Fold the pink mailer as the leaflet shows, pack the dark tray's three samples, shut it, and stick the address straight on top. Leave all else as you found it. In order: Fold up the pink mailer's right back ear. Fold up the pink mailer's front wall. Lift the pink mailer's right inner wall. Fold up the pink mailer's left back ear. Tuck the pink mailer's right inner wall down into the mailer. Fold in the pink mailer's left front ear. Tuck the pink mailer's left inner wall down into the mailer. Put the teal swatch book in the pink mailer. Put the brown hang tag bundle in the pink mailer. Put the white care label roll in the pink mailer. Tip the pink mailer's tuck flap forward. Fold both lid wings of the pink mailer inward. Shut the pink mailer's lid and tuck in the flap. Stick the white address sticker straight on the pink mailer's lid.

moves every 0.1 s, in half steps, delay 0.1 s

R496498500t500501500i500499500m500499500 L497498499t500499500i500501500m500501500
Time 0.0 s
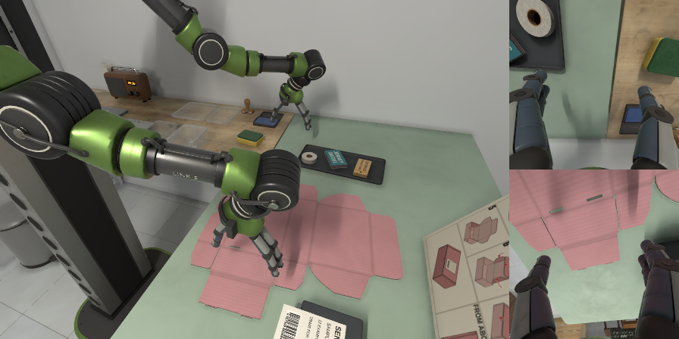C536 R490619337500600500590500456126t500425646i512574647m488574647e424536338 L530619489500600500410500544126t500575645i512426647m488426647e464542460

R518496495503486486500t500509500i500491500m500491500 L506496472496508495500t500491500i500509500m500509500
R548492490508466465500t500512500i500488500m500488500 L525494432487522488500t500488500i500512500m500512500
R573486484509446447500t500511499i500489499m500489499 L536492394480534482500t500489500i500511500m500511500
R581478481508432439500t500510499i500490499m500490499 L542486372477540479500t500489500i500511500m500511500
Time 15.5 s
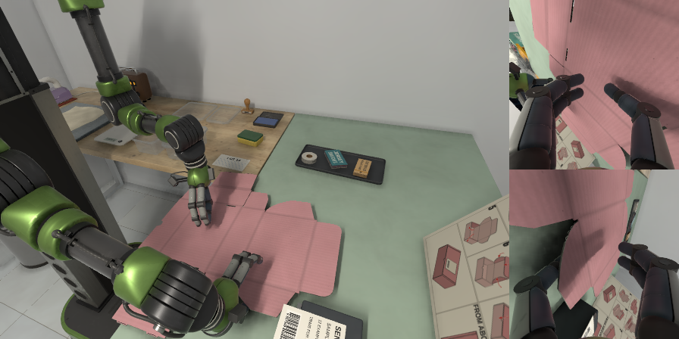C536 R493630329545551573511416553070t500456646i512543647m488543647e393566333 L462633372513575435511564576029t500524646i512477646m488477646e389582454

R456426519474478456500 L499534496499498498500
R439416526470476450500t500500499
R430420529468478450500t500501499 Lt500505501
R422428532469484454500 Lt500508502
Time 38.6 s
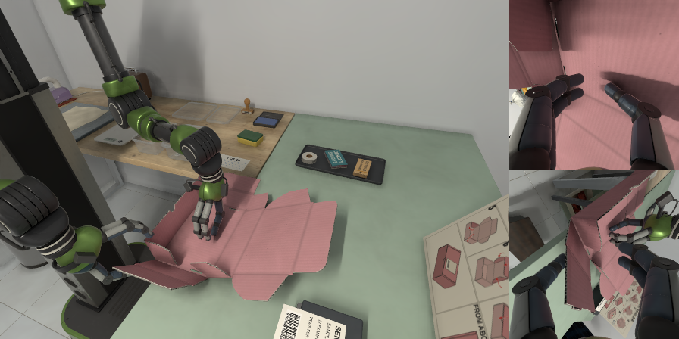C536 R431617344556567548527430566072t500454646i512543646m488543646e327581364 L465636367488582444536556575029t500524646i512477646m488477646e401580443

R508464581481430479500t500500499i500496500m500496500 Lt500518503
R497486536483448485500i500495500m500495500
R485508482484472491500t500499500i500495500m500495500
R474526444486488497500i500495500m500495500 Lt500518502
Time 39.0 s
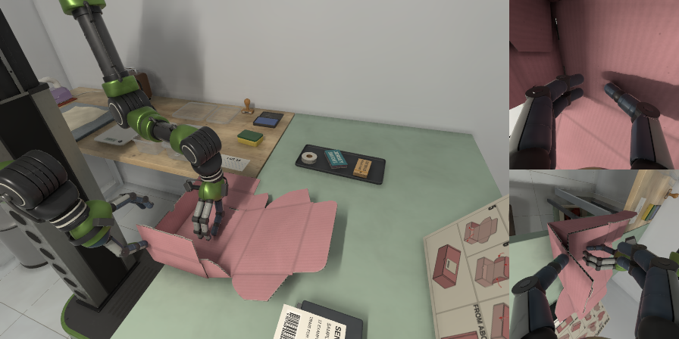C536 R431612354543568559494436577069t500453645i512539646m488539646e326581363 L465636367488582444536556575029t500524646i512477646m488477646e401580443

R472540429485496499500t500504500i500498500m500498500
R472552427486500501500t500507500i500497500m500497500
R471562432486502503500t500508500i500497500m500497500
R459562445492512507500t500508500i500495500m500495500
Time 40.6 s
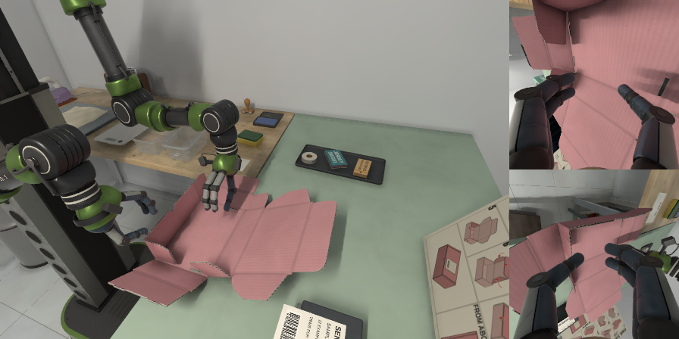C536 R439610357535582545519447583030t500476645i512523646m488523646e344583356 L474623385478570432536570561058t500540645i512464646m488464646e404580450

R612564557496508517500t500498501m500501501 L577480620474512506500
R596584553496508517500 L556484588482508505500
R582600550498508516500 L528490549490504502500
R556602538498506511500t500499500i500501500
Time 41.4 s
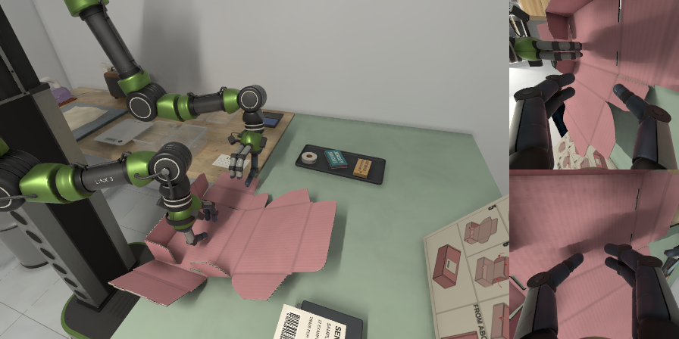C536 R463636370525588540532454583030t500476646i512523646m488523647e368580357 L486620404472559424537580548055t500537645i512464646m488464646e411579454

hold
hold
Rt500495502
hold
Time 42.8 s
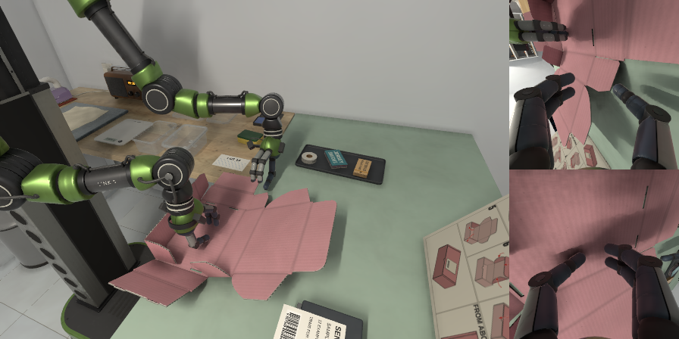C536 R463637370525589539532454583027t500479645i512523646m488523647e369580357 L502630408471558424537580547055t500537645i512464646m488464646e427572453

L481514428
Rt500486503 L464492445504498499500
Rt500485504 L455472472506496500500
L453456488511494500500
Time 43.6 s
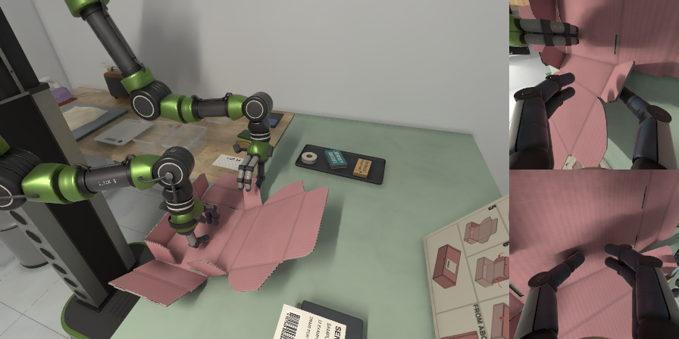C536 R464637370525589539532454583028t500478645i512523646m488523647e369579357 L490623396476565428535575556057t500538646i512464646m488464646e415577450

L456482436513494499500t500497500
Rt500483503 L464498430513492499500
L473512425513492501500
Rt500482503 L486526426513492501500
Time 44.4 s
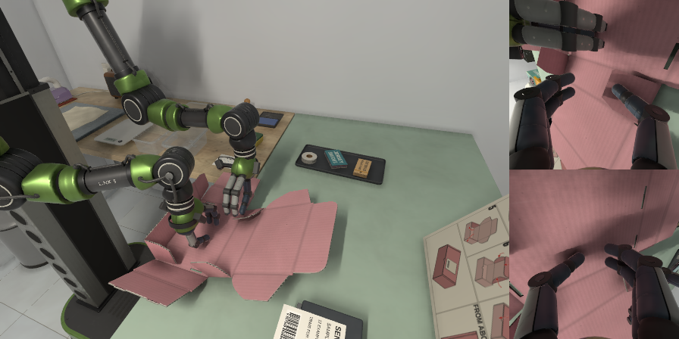C536 R464637370525588539532454583028t500477645i512523646m488523647e369579357 L484626376481575436531566568054t500535646i512464646m488464646e414576442

L500470549490506502500
L507466574486508501500t500501499
Rt500480503 L518474585483510500500
L533490586483510500500t500501500
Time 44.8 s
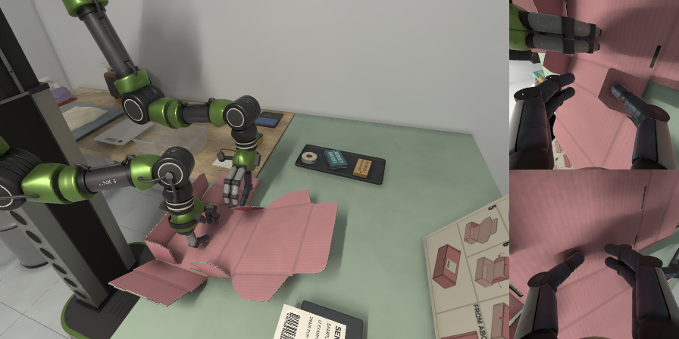C536 R464637370526588539532454583029t500477645i512523646m488523647e369579357 L485622386479570432533571563054t500535645i512464646m488464646e412578447

L542504580486510501500
Rt500480502 L533508556489506500500
L520506531t500501500
L506502510
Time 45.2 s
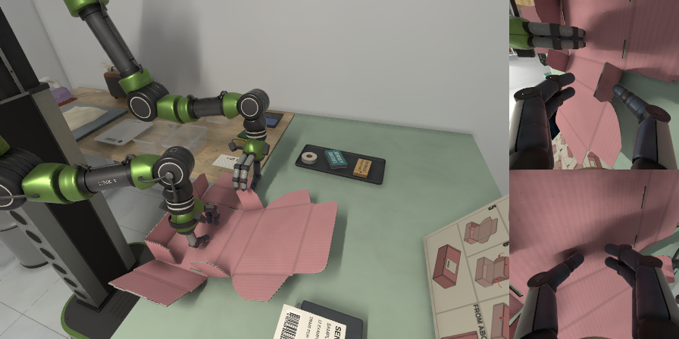C536 R464637371525588539532454583030t500476645i512523646m488523647e369579357 L490622396475565428535575556055t500536645i512464646m488464646e415577450

L501500502500500500500
Rt500480503
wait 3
L501500497
Rt500480504
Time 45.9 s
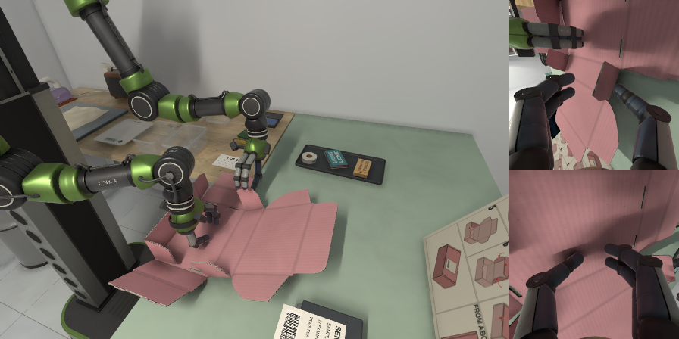C536 R464637371525588539532454583030t500476645i512523646m488523647e369579357 L490622397475565428535575556055t500537645i512464646m488464646e415577450

hold
hold
hold
L502502495514498497500t500496500i500504500m500504500
L505504492530496495500t500488500i500512500m500512500
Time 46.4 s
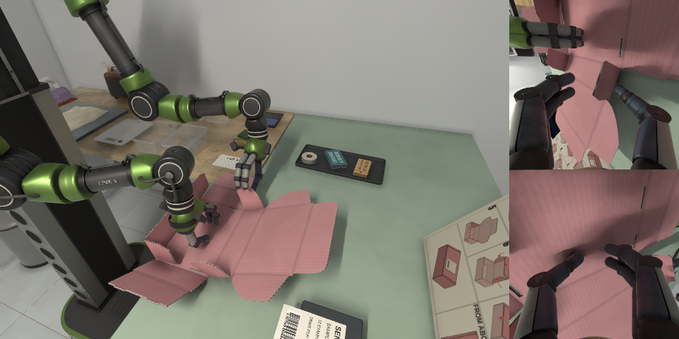C536 R464637371525588539532454583030t500476645i512523646m488523647e369579357 L490623397476566429535574557054t500536645i512465646m488465646e415577450

L508506488542494492500
L508508488546494491500i500507500m500507500
L508508488546492491500t500493498i500506499m500506499
Rt500479503 L508508488546492491500t500497500i500502500m500502500
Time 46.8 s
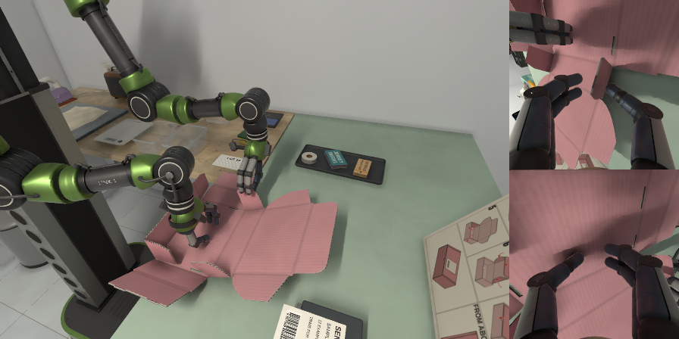C536 R464637371525588539532454583030t500476646i512523646m488523647e369579358 L492624395481582446536557574031t500524645i512476646m488476646e417576445

L508508488548492490500t500493498i500505499m500505499
L509510486546492491500t500484494i500513496m500513496
L505518485538494492500t500499500i500502500m500502500
L503526486529496493500t500494499i500505499m500505499
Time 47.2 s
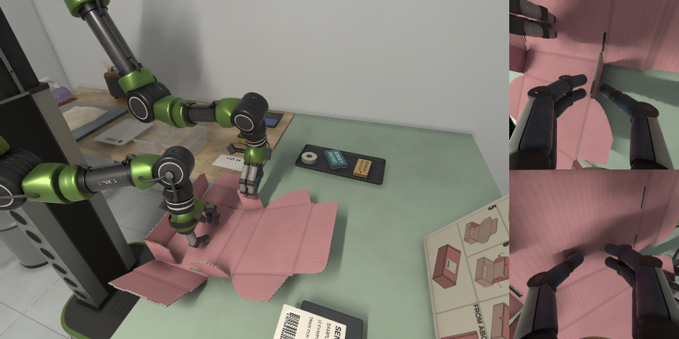C536 R464637371525588539532454583030t500476645i512523646m488523647e369579358 L494626394487594467534535587011t500513641i512485644m488485644e420573439

L500522489t500503504i500500503m500500503
Li500501502m500501502
Lt500500502i500502501m500502501
Lt500497501i500504500m500504500
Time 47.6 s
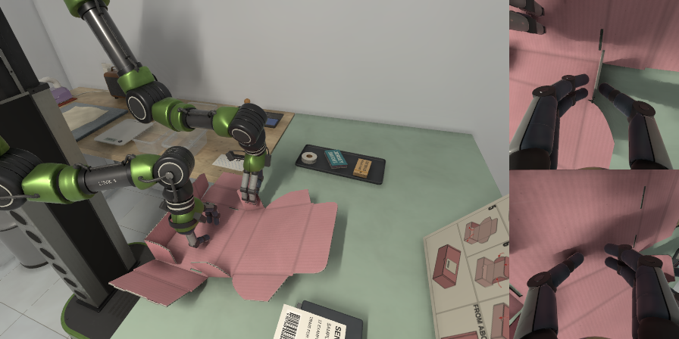C536 R464637371525588539532454583030t500476646i512523646m488523647e369579358 L494629393489596474534528590014t500516645i512485647m488485647e420572437

L500500500t500496500i500505500m500505500
Lt500496500i500504500m500504500
Lt500495500i500505500m500505500
Li500505500m500505500
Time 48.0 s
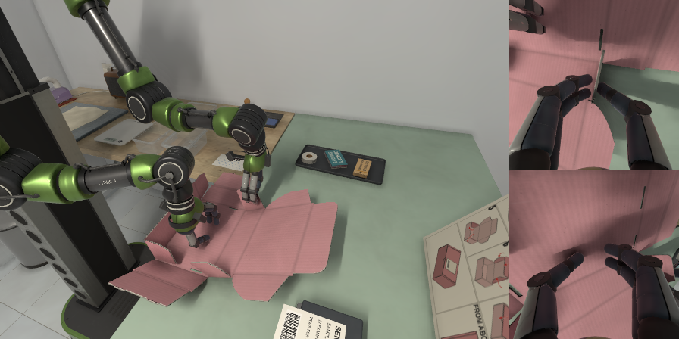C536 R464637371526588539532454583030t500476646i512523646m488523647e369579358 L494629393490596474534528590004t500511645i512490646m488490646e420572437

Rt500478503 Lt500495500i500505500m500505500
Lt500498499i500501499m500502499
Lt500487493i500509495m500510495
Lt500477486i500517491m500518490
Lt500473482i500521488m500523487
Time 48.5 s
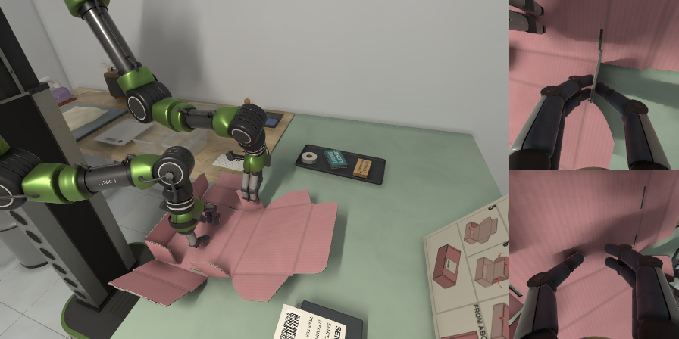C536 R464637371526588539532454583030t500476646i512523646m488523647e369579358 L494629393489596474534528590000t500508645i512493646m488492646e420572437

L498498501499500498500t500474483i500521489
L483494507495500487500t500475484
L466492513490500474500
L452492519486500463500
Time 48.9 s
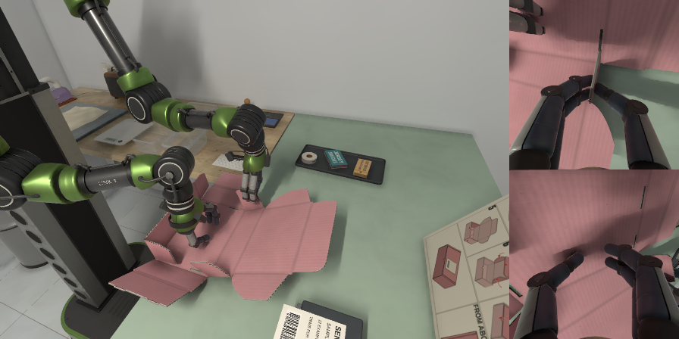C536 R464637371525588539532454583030t500476645i512523646m488523647e369579357 L493629393493596473535528589000t500507644i512494646m488492646e415575439

L444498522484500459500
L444508522484498459500
R498514501 L444520522485498461500
R503496514 L450532520486500465500
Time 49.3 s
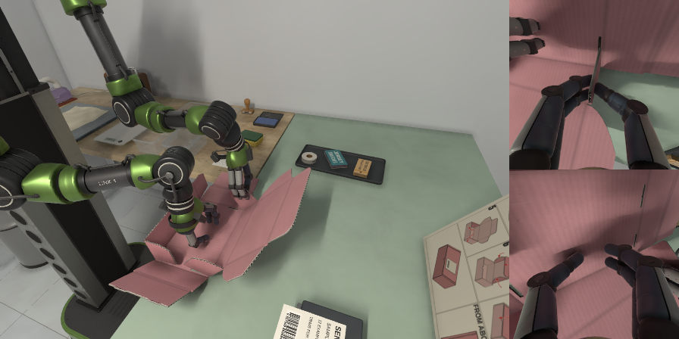C536 R464637371525588539532454583030t500476646i512523646m488523647e369579357 L486628396516592464541526587000t500506644i512493646m488492645e397581450

R507470523t500493503i500497501m500495500 L453540518488500470500
R492436501507498497500t500504500i500496500 L465538514493500481500t500477486i500522487m500524488
R470404467513496495500t500510498i500496500 L478530509496500491500t500477486i500522488m500523489
R450392427519496493500t500509497m500497499 L489524504
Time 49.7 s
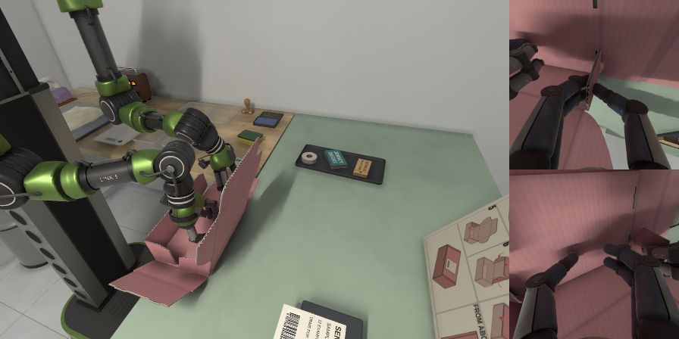C536 R464631372526588541532453582030t500473647i512520647m488519647e368580357 L480631398531585458546525585000t500504642i512492647m488490646e385583458

R440398401521496492500t500511496i500493498m500493498
R437416383521496492500t500504499i500498500m500498500
R439434371521494492500t500506498i500496499m500496499
R442456362519494493500t500498501i500502501m500503501
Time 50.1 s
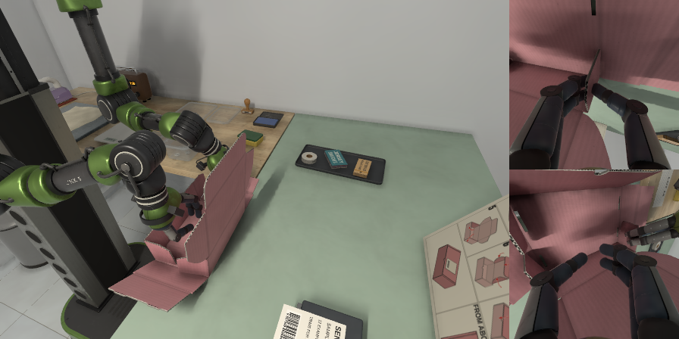C536 R455615356529581551528442577016t500482644i512516646m488515646e360581353 L479631398533584457546525585000t500503641i512491647m488490646e384583459

R448474355519494493500
R446490351519496493500
R446500349519496493500t500499501
R442510351519496493500i500501500
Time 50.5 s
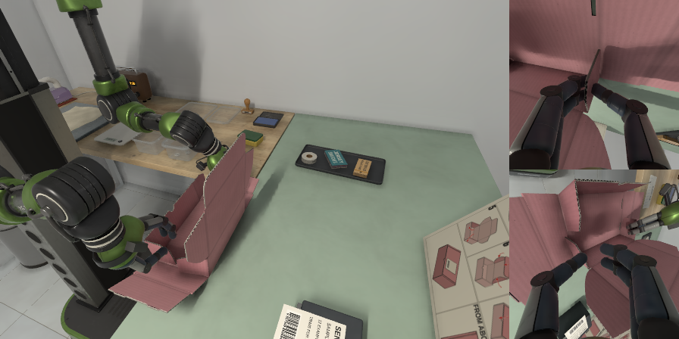C536 R446610333530574561523433570019t500481645i512517647m488517647e359581348 L480632398533584457546525585000t500503641i512491647m488490646e384583459

R442518355519496493500
R446538377515496494500
R452558405511498496500
R463582439506498498500
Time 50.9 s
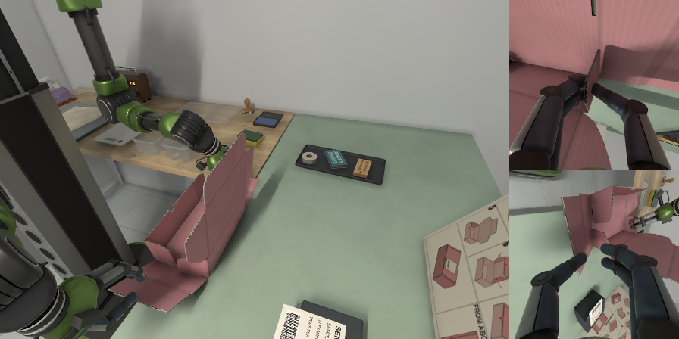C536 R437614310531565569518425563020t500481646i512518647m488517647e361580340 L479632398533584457546525585000t500503641i512491647m488490646e384583459

R473598463
R479606478 Lt500479488i500524487m500524488
R482606486
R486576491
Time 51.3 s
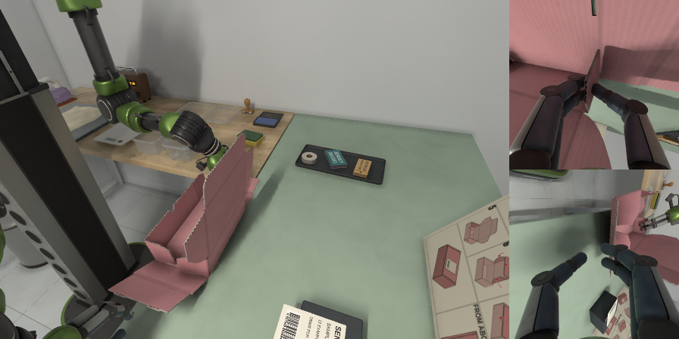C536 R433630304531563571517423562020t500481646i512518647m488517647e360580339 L479632398533584457546525585000t500503641i512491647m488490646e384583459

R492542497
R497516499
hold
hold
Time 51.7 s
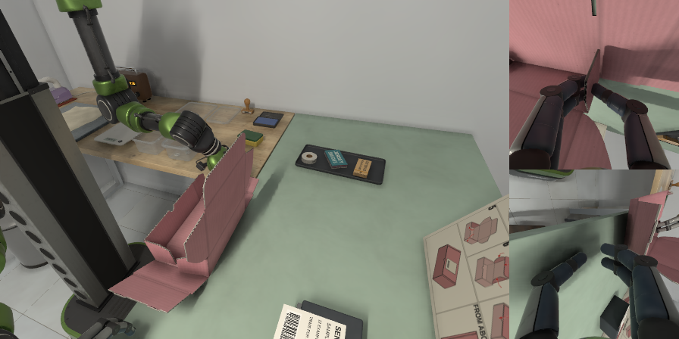C536 R431637302531564570517423562020t500481646i512518647m488517647e360580339 L479632398533584458546525585000t500503641i512491647m488490646e384583459

hold
hold
hold
R503498503t500499500
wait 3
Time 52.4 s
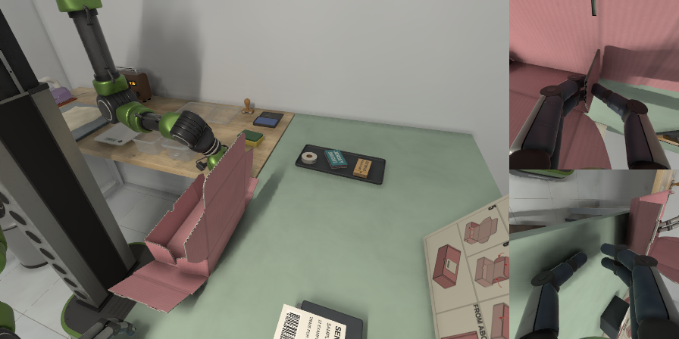C536 R431637303531564570517424562020t500481645i512518647m488517647e360580339 L479632398533584458546525585000t500503641i512491647m488490646e384583459

hold
R508492514500498500500
R515486527
R521484537
R520486540500498500500
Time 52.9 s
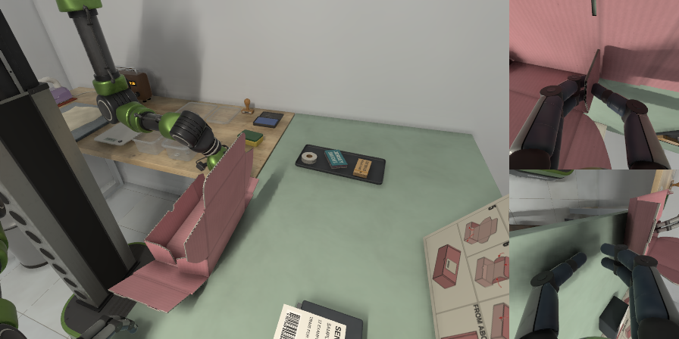C536 R433636305531564570517424562020t500481645i512518647m488517647e360580340 L479632398533584458546525585000t500503641i512491647m488490646e384583459

R515488533
R509484524t500498500i500503500m500503500
R508468525499500498500
R510452531498500494500i500502500
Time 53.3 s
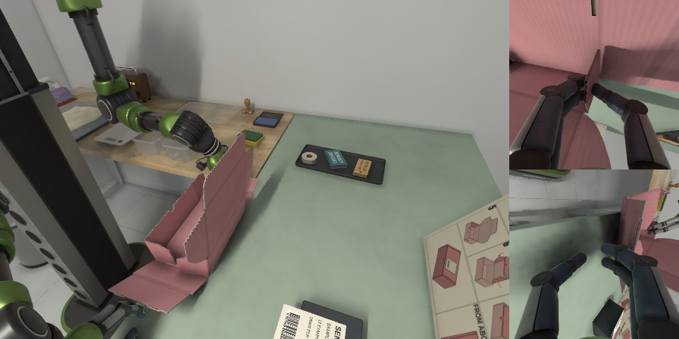C536 R435634310530564570517424562022t500480646i512519647m488519647e359581342 L479632398533584457546525585000t500503641i512491647m488490646e384583459

R512440536497500493500
R513438538496500491500t500497500i500503500m500504500
R517442543495500491500
R519446548493500492500
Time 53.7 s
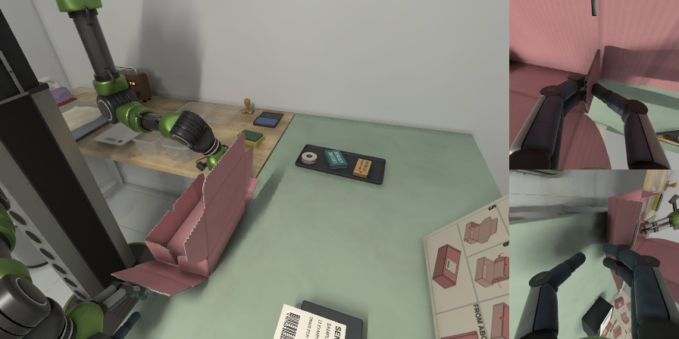C536 R437625315533564569514424564027t500477646i512522647m488521647e356581346 L479632398533584458546525585000t500503641i512491647m488490646e384583459

R520450552492500495500
R519454555490502495500t500497500i500504500m500503500
R521462559489502494500
R522470562487502494500m500503500
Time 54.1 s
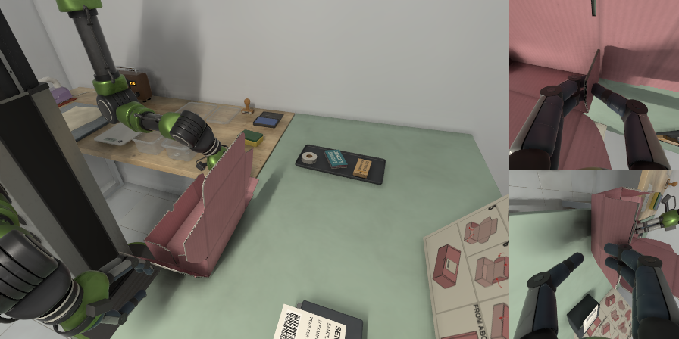C536 R440617323536567565512428568033t500475646i512524647m488524647e353582350 L479632398533584458546525585000t500503641i512491647m488490646e384583459

R525476563487502494500
R523480566485502495500t500496500i500504500m500504500
R526488572479504495500i500504500
R527496575471506496500i500505500m500504500
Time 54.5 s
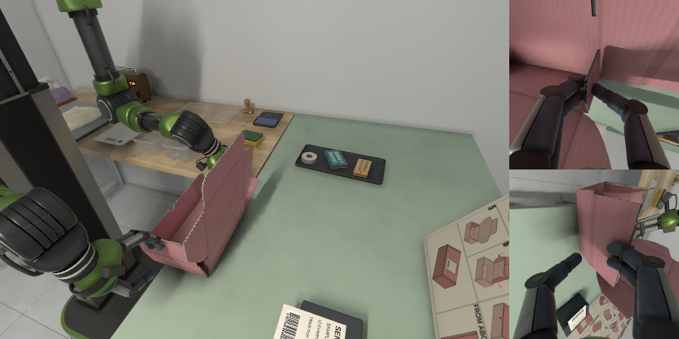C536 R444613333539571559511433574039t500471646i512527647m488527647e350582353 L479632398533584458546525585000t500503641i512491647m488490646e384583459

R524508568463510497500t500497500i500506500m500504500
R518516557457512500500t500496500i500507500m500504500
R511522539453514501500t500495500i500509500m500505500
R506526526452514504500
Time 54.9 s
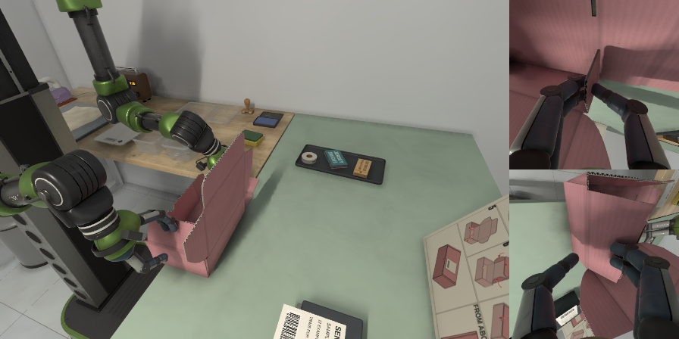C536 R448614343542581540515450585048t500467646i512532646m488532647e346583356 L479632398533584457546525585000t500503641i512491647m488490646e384583459

R501530514455514505500t500496500i500508500m500504500
R500534511458516508500
R500536511462514506500i500503501
R501538514468514506500t500505500i500497501m500496500
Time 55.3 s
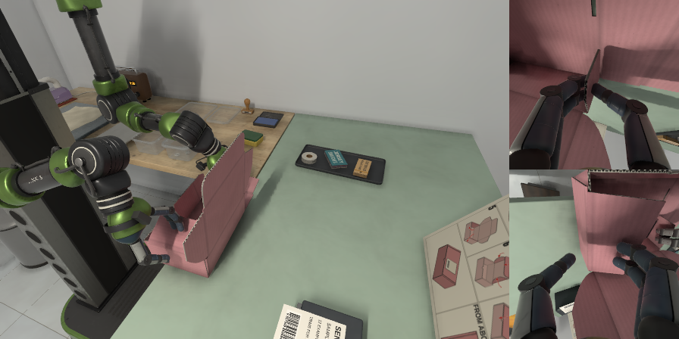C536 R448619345542589516523473593059t500463646i512542646m488536647e345583356 L479632398533584457546525585000t500503641i512491647m488490646e384583459

R501546519482516503500t500501500i500498501m500499500
R502552521496518500500t500507499i500494500m500494499
R503554518498514501500t500517495i500486498m500487497
R504548516494508502500t500521495i500483498m500484497
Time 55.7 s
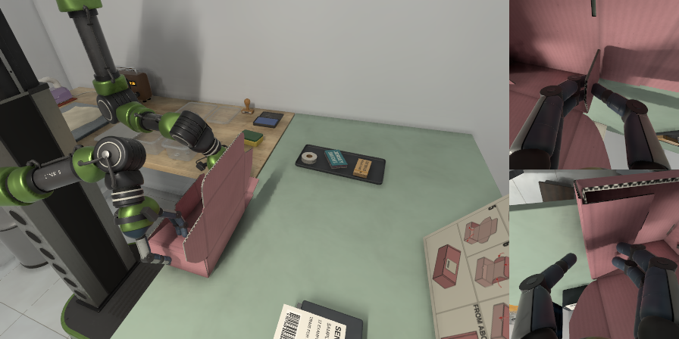C536 R448626348542591503532482593050t500468645i512538646m488532646e345583356 L479632398533584457546525585000t500503641i512491647m488490646e384583459

R504542509490502506500t500516495i500485498m500487497
R503538507488500507500t500507498i500492499m500495499
R503542507486496508500t500513497i500491499m500491499
R502544506484494508500t500514496
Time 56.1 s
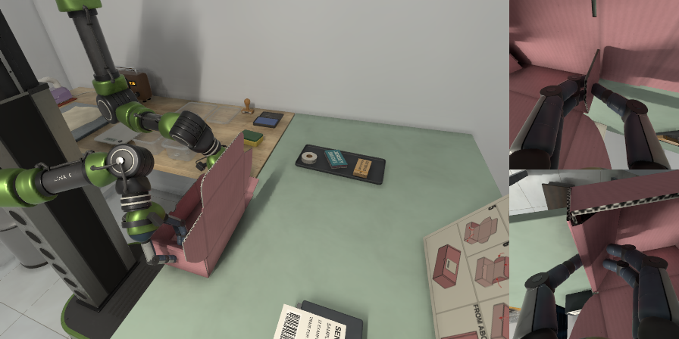C536 R448632349540592497534488593026t500479642i512524644m488519643e347583356 L479632398533584458546525585000t500503641i512491647m488490646e384583459

R501536504t500515496i500494499m500492499
R500526500t500515496i500492498m500491499
R499520496i500491498m500490498
R497520493503498501500t500515495i500490498m500488497
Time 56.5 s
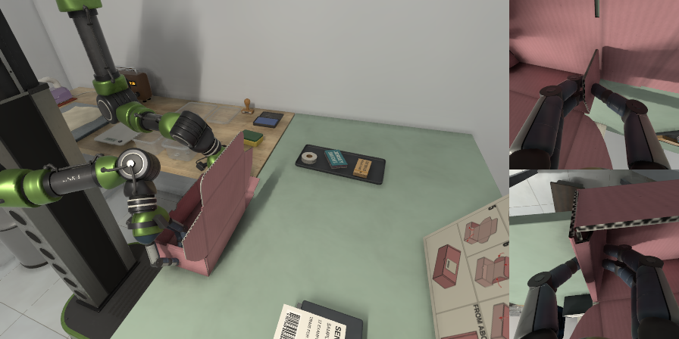C536 R448635349538592492532495595019t500483642i512521644m488517644e348583356 L479632398533584458546525585000t500503641i512490647m488490646e385583459

R496520491506498500500t500516494m500487496
R496518491508496499500t500516494i500489497
R496516489511496500500
R495516487511494500500t500516493i500487496m500484495
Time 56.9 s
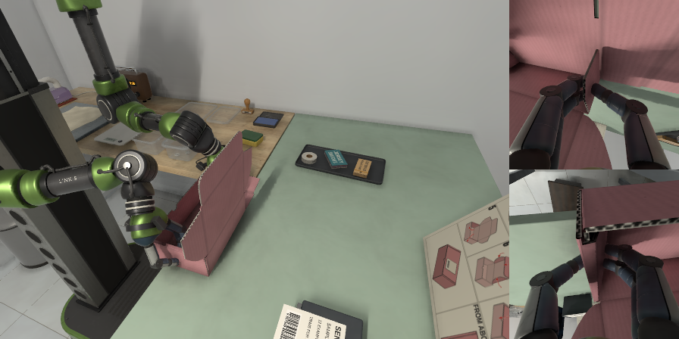C536 R448635348540592496530491595018t500486641i512522645m488518645e346583356 L479632398533584457546525585000t500503641i512490647m488490646e385583459

R495514487511496500500
R495514487510496498500t500516493i500484495m500482494
hold
Ri500481494m500479493
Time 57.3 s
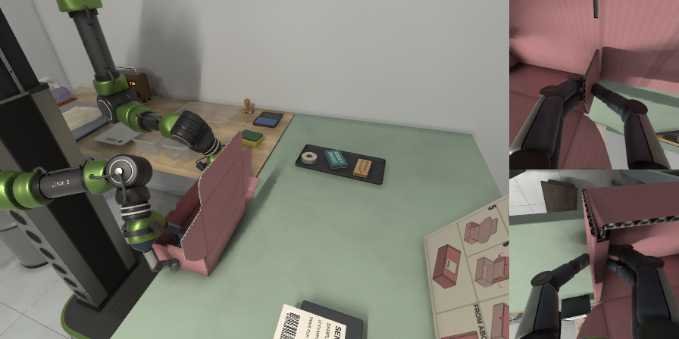C536 R448635347542591503528485595016t500488640i512523645m488520645e344583356 L479632398533584457546525585000t500503641i512490647m488490646e384583459

Ri500480493m500477492
Rt500515493i500479492m500477491
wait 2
Lt500489494i500513494m500513495
Lt500499500i500501500m500501500
Lt500502500i500499500m500499500
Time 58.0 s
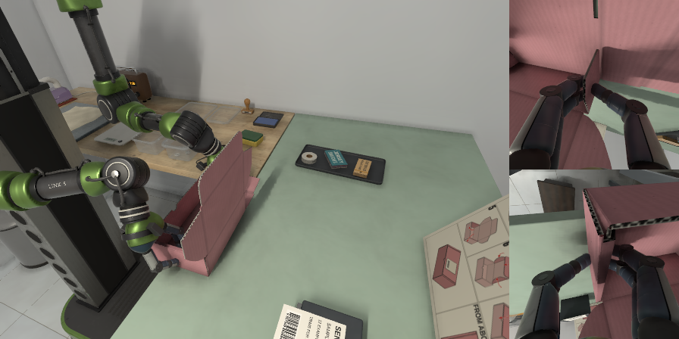C536 R448635347542591504527484595016t500489640i512524645m488520645e343583356 L479632398532584457546525585000t500503641i512490647m488489646e385583459

Lt500503500i500498499m500498499
Lt500504500i500498499m500498499
Lt500510502i500491500m500493500
Lt500515503i500491500m500491500
